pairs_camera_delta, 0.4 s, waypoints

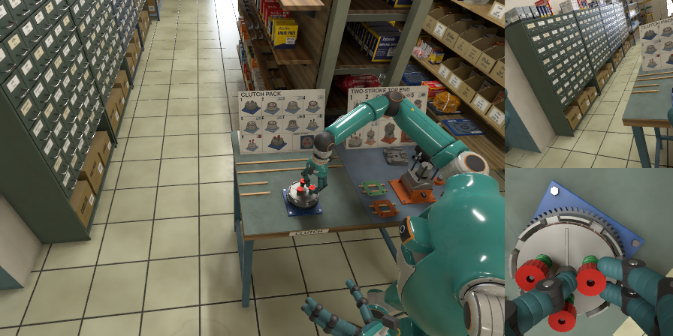R 238 76 1230, -5 71 70, 67 54 -50, 15, tips 0 -17 145, 12 15 146, -12 15 146. L 177 285 684, -56 -54 63, 78 -7 62, 126, tips 0 75 145, 12 -74 147, -12 -74 147. Base. Camera 1011, 4 -72 -70

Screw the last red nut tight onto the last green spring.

R: position x=+3 y=-1 z=+1 rotation rx=-2.6 ry=+36.4 rz=+36.1 grip=-15 thumb thumb_x=+0 thumb_y=+5 thumb_z=-2 index index_x=+0 index_y=-3 index_z=-1 middle middle_x=+0 middle_y=-4 middle_z=-1 | L: position x=+0 y=-1 z=+0 | base forward=+0 left=+0 turn_left=+0.0
